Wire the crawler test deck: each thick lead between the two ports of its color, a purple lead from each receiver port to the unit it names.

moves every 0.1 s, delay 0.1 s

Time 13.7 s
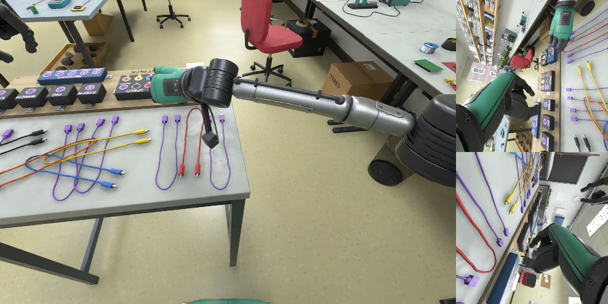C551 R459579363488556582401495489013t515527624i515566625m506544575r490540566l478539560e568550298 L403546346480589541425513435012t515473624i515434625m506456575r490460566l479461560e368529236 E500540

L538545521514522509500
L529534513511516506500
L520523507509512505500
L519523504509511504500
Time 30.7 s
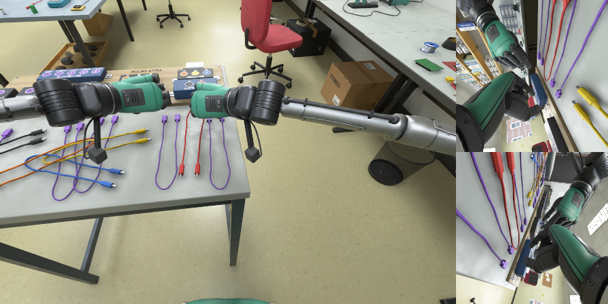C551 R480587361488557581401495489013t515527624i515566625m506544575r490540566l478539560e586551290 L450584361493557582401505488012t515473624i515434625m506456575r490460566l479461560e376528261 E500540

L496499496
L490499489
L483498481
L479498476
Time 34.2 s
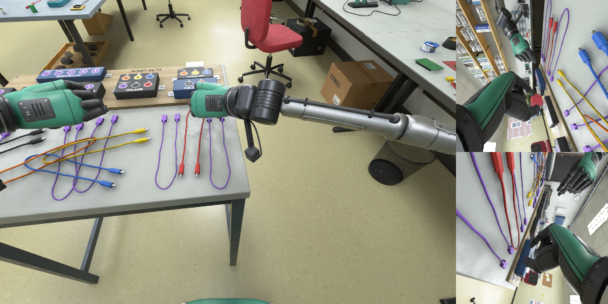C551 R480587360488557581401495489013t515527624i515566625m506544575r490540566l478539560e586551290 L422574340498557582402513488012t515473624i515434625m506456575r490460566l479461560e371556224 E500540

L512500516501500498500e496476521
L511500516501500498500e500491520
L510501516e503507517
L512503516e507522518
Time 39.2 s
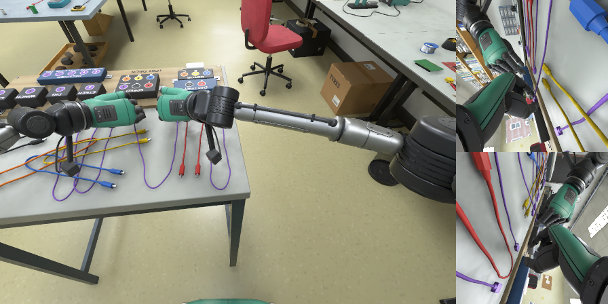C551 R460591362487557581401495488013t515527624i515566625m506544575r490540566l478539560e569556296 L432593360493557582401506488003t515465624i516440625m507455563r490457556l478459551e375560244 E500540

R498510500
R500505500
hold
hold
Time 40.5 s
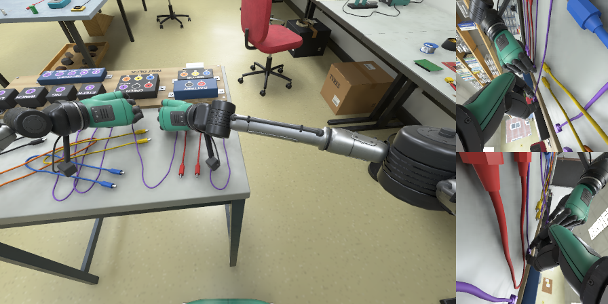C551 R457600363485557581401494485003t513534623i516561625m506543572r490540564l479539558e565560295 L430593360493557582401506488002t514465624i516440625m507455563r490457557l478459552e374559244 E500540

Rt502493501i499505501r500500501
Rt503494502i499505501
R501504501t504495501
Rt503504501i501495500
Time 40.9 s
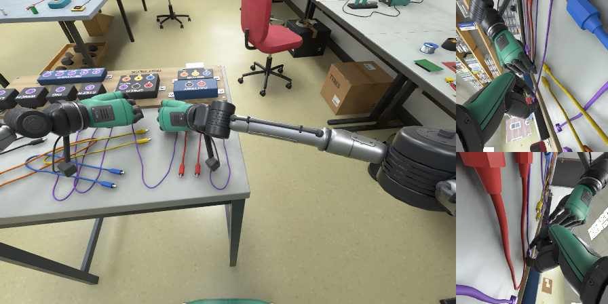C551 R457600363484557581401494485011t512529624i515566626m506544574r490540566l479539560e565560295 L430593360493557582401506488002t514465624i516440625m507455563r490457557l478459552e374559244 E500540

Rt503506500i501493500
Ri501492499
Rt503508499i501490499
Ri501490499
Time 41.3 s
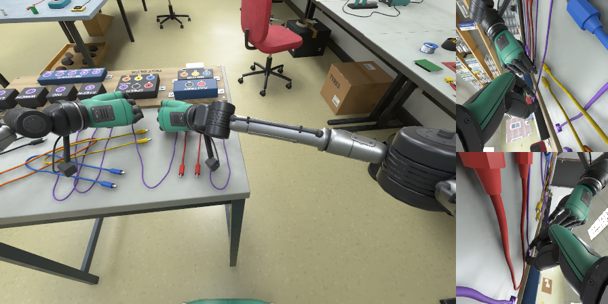C551 R457600363484556581401494485006t513532625i515564627m506544574r490540566l479539560e565560295 L430593360493557582401506488002t514465624i516440625m507455563r490457557l478459552e374559244 E500540

R502504501t502506500i501490499
Rt502501500i501493498
Rt502507498i502487496m500500499r500500499l500500499
Rt503513495i503481493m500500497r500500497l500500497
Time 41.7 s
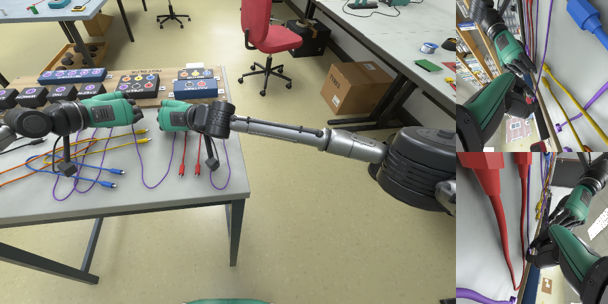C551 R457600363484556581401494485002t513535625i515561627m506544574r490540566l479539560e565561295 L430593360493557582401506488002t514465624i516440625m507455563r490457557l478459552e374559244 E500540

Rt503517493i504477491l501500497
Rt503516494m500500497r500500497
Rt503516494m500500497r500500497l501501497
Rm500500497
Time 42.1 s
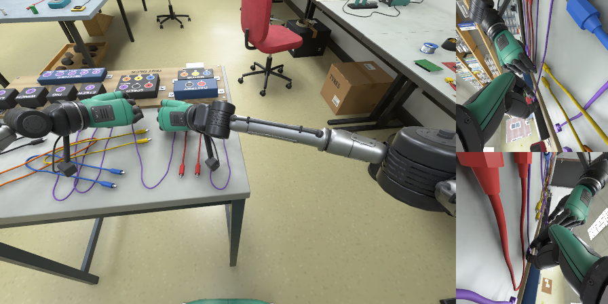C551 R457600363484556581401494485000t514537624i515560627m506544571r490540563l479539557e565561295 L430593360493557582401506488002t514465624i516440625m507455563r490457557l478459552e374559244 E500540

Rm500500497r500500497l500500498
Rm500500497r500500497l500500498
hold
Rm500500497r500501498l500501498
hold
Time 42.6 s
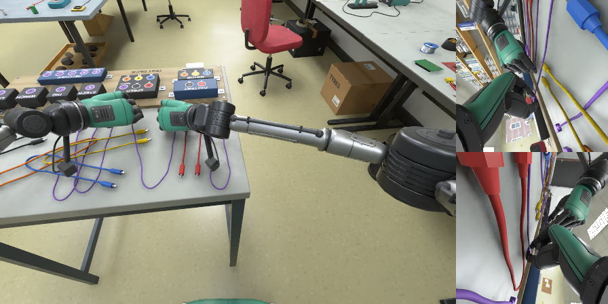C551 R457600363484556581401494485000t514537624i515560627m506544567r491540559l479540553e565561295 L430593360493557582401506488002t514465624i516440625m507455563r490457557l478459552e374559244 E500540

hold
R501494499498500498500m500501498r499501499l500501499 L500493499498501500500
R500483497495500498500 L500484497495501500500
R499468496489500498500 L501471496488500499500
R500459495483501498500t502515496i503482494m500500499r500501499 L501462494482500498500
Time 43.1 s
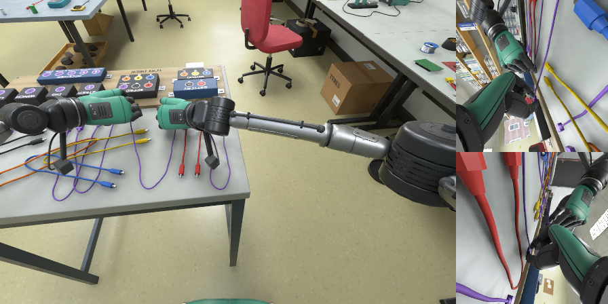C551 R457597362485559579401495485001t514536624i516559626m506545564r490541557l478541551e566557296 L430590359494559581401505488002t514465624i516440625m507455563r490457557l478459552e374558244 E500540

R500448494477501497500t502513496i503483494e494451511 L501452493475500497500t500492498i501507498
R500442493473501497500t502516495i503482494r500502499 L500447492471499496500r500500499
R499435492469501497500t503519493i503481493 L501442492468498495500t500491497i501509497l501500499
R500431491467503498500t503520493 L501440492468496494500t501489497i502511497
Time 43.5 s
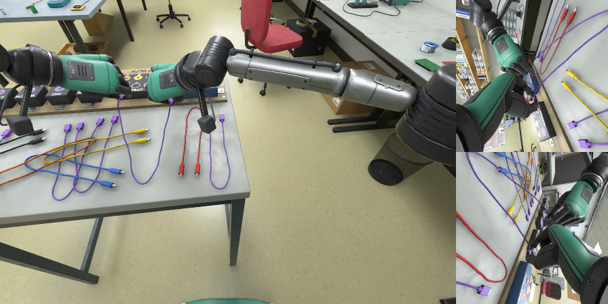C551 R458579360489579560401495488002t513535625i516558626m507545563r490542556l478541551e563539300 L431573356496581559401506486002t513464624i516440625m507455563r490457557l478459552e376555254 E500540

R501431490467506501500t503519493 L503440493469494493500t501488496i502512496m500500499
R503435491469509503500e474469499 L504444497471490492500t502486495i502514495
R507447496472514504500 L507454506473486490500t502485494i502515494
R511460500475518506500t503513496i503485495 L510466515476481489500t502487496i502513496
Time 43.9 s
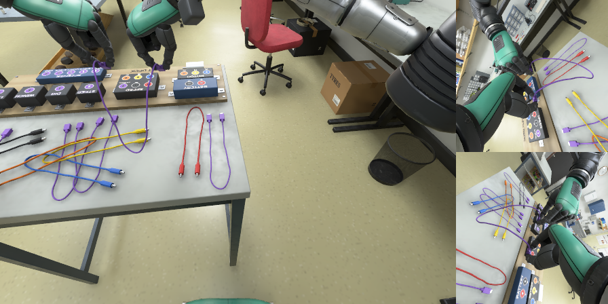C551 R458553355492597522400492498001t513535624i516558626m507545563r490543556l478541551e553527301 L432551352503598521403508475001t513464624i516440625m507455563r490457556l478459551e385548272 E500540

R517477504478523507500t503511497i502487496 L513480523479477488500t502493498i501508498
R522485507481527508500t503509497i502490497 L516489528483474488500t503491497i502509497
R526492507485530509500t502510497 L517495530487472489500t503489496i502511496
R528495506488531509500m500500501 L517498530489471490500t502487495i502513495
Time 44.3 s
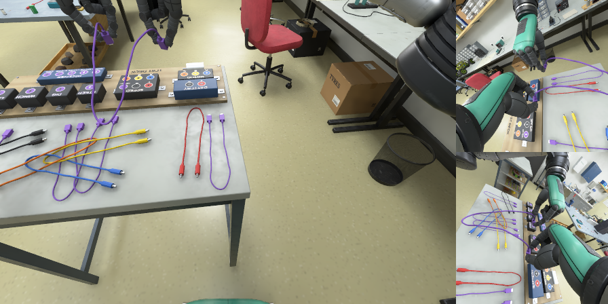C551 R464542355486599494405488530002t514535625i516558627m507545563r490543556l478541551e555523300 L437541360518598494417512445002t513464624i516440625m507455562r490457556l478459551e395541283 E500540

R529497504490531509500t501511497i501489497 L517499530491470490500t502485495i502514495
R528498504490531508500t502513496i502487496 L517500530491469490500t502484495i502515495e506500504
R527500505490532508500t502515496i502485495 L517501530491469490500t503484495
R527501505490532508500t503516495i503483494m500500499 L516502529491469490500
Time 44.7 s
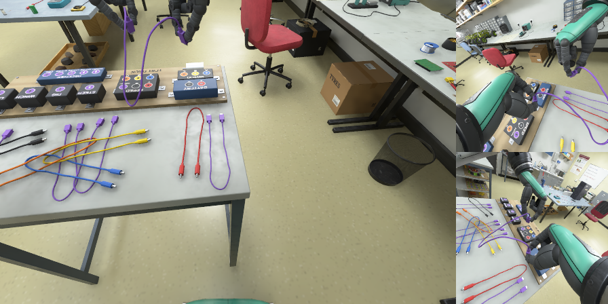C551 R474540357470595488429485569002t514535624i516559627m507545564r490543556l478541551e572524298 L444540372535593490447511416001t513464623i516440625m507455562r490457556l478459551e399540287 E500540

R527502504491532509500t503518494i503482493 L517503529492469490500
R527505504490531509500t503519493i503480492 L516504528492470490500
R525508503490531509500e522496488 L516509526494476493500
R523511503490530508500t503513496i500486495e518495489 L514513523496484495500
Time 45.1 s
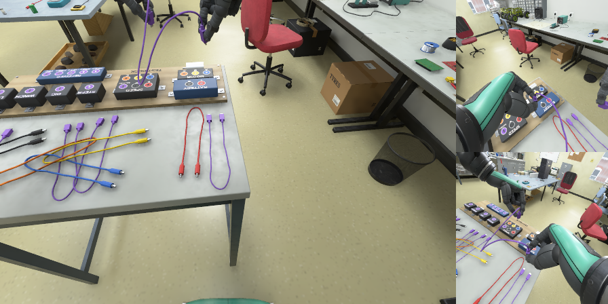C551 R484541359455589493467490594001t513535625i518558627m507545563r490543556l478541551e584523293 L451541383551586496487503401001t513463624i516440625m507455562r490457556l478459551e403540289 E500540

R516512502493524506500t504511497i501488496 L509515514498492498500
R510512501495517504500t504509497i501491497 L503513506500497499500t503488496i502513496
R504507500497509502500t503511497 Lt503493498i501508498
Rm500500501 L499503500t503494498i501506498
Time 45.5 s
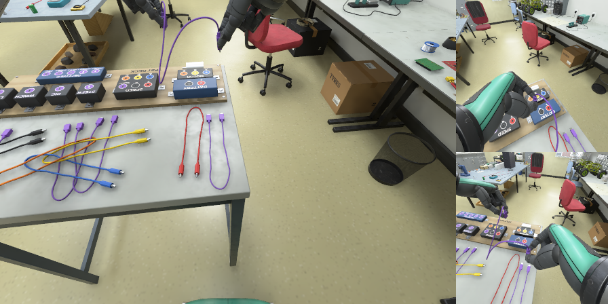C551 R491545361446584501500499600002t514534625i516558627m507545563r490543556l478541551e589522290 L455546390555584500502499400001t513463624i516440625m507455562r490457556l478459551e407541291 E500540

Rr500500501 Lm500500501
Lt501494498
Ll500500501
B501502500
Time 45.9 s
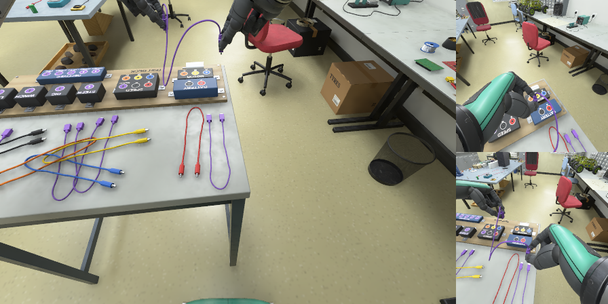C551 R492546361445584502504500600002t514535625i516559627m507545563r490543557l478541551e589522290 L455547390555584501502500400002t514464624i516440625m507455563r490457556l478459551e407542291 E500540

B503508502
B507518504
R497500501 B512529506
B517539507
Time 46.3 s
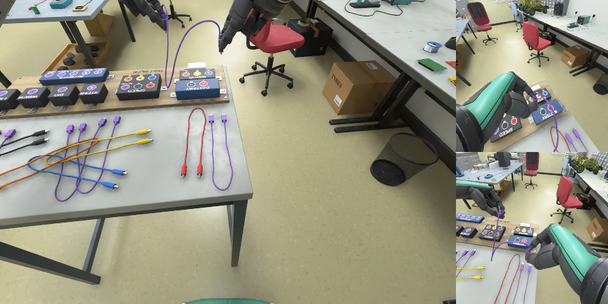C551 R492546361445584502503500600002t514535625i516559627m507545564r490543557l478541551e587522290 L455546390555584501502500400002t514464624i516440625m507455563r490457556l478459552e404542292 E500540

B520548509
B522555511
B525561512
B526565512
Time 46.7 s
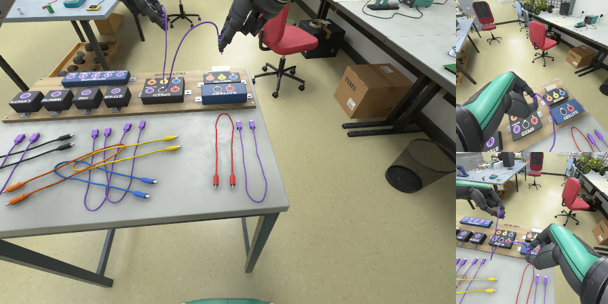C551 R492546361445584502503500600002t514535625i516559627m507545564r490543557l478541551e589522289 L455547390555584501502500400002t514464624i516440625m507455563r490457556l478459552e406542291 E500540

B527568513
B527568513
B528567513
B526564512
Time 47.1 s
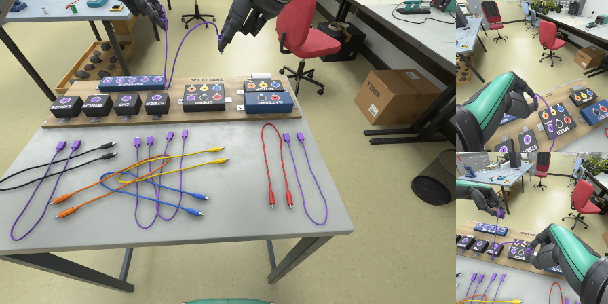C551 R492546361445584502503500600002t514535625i516559627m507545564r490543557l478541551e589522290 L455547390555584501502500400002t514464624i516440625m507455563r490457556l478459552e407542291 E500540

B524559512
B521552511
B519545509
B515536507
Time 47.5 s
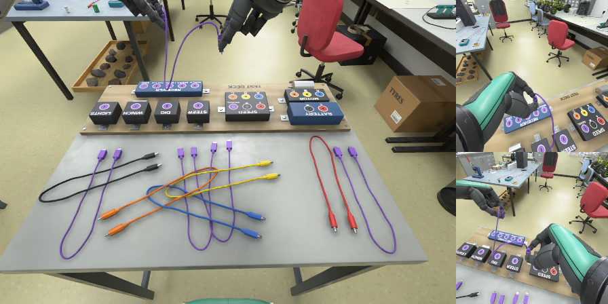C551 R492546361446584502503500600002t514535625i516559627m507545564r490543557l478541551e587522291 L455547390555583501502499400002t514464624i516440625m507455563r490457556l478459552e404541291 E500540

B511526505
B506515503
hold
hold
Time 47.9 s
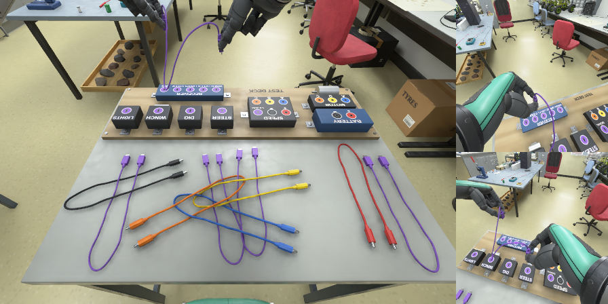C551 R492546361446584502503500600002t514535625i516559627m507545564r490543557l478541551e590522289 L455547390555583501502499400002t514464624i516440625m507455563r490457556l478459552e407541291 E500540

hold
hold
hold
hold
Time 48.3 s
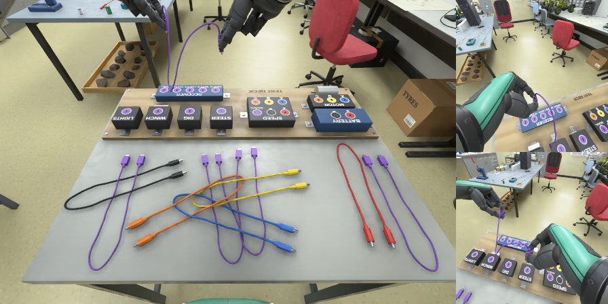C551 R492546361445584502503500600002t514535625i516559627m507545564r490543557l478541551e589522290 L455546390555584501502500400002t514464624i516440625m507455563r490457556l478459552e406542291 E500540

hold
hold
R501505499 L501505499
R500513499 L500513500
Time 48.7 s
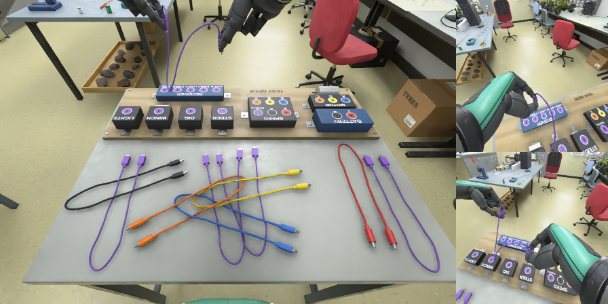C551 R492546361445584502503500600002t514535625i516559627m507545564r490543557l478541551e589522290 L455547390555584501502500400002t514464624i516440625m507455563r490457556l478459552e407542291 E500540

R500522500 L499524500
R500528500 L499530500
R501536499 L499539499500499500500
R501542498500500501500e504515499 L500544499
